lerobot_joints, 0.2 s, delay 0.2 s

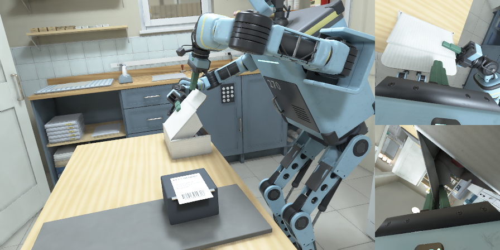R joints 82 48 -65 101 -39 37 -126, 526 -74 936, 13 98 -16, -67 -3 -74, 10. L joints 137 16 -89 104 94 -79 94, 472 -32 1037, 25 -21 -94, 6 -97 23, 0. Torso joints 383. Base. Camera 678 1002 1220, -15 -94 -31, -98 19 -9
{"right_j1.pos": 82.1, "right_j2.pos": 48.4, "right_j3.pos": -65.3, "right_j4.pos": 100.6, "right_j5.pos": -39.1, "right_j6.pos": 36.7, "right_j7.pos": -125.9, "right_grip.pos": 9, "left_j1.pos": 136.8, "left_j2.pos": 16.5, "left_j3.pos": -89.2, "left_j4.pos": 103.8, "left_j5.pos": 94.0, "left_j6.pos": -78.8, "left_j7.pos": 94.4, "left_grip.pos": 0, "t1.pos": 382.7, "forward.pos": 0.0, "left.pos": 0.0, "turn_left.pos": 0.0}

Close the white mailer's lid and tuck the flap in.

{"right_j1.pos": 81.8, "right_j2.pos": 48.4, "right_j3.pos": -65.0, "right_j4.pos": 100.5, "right_j5.pos": -38.8, "right_j6.pos": 36.9, "right_j7.pos": -126.4, "right_grip.pos": 0, "left_j1.pos": 137.0, "left_j2.pos": 15.9, "left_j3.pos": -89.3, "left_j4.pos": 103.7, "left_j5.pos": 93.4, "left_j6.pos": -78.8, "left_j7.pos": 94.3, "left_grip.pos": 0, "t1.pos": 382.8, "forward.pos": 0.1, "left.pos": 0.1, "turn_left.pos": 0.0}
